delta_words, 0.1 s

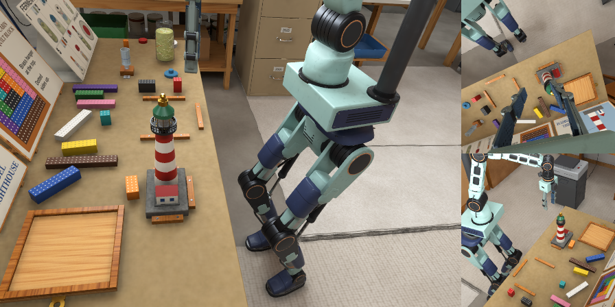R -52 292 661, 0 100 0, 1 0 -100, 60. Camera 644, 6 64 77, 100 -9 0

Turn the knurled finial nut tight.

done
